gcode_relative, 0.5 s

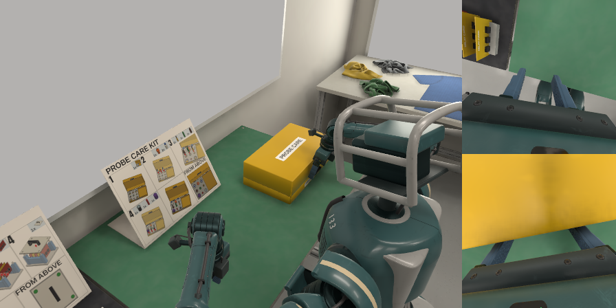R 376 -486 863, 21 0 -98, 1 -100 1, 102. L 323 271 972, 1 0 -100, 9 -100 0, 49. Base. Camera -57 705 1753, 49 -67 -56, -81 -59 0

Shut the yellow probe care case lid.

T1 G91 G1 X-16.7 Y0.9 Z35.3 A0.0 B0.0 C0.0 S105.8
